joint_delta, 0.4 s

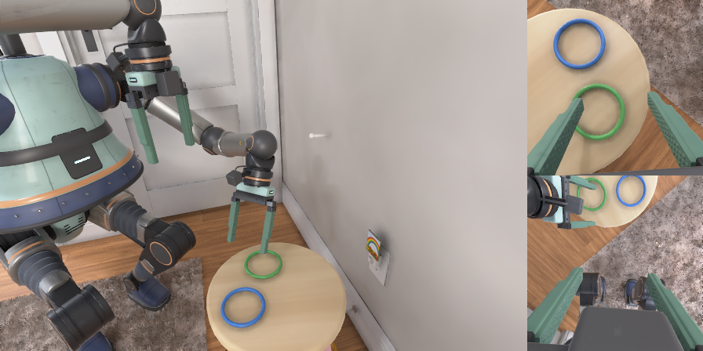R joints 119 2 -99 78 -60 89 -107, 409 43 779, 0 0 -100, 0 -100 0, 80. L joints 42 23 -34 82 -117 93 -58, 499 118 526, 1 -44 -90, -100 0 -1, 80. Torso joints 31. Camera 816 -277 960, -48 74 -46, 85 51 -7

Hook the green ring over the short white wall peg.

L478508495492496473481458
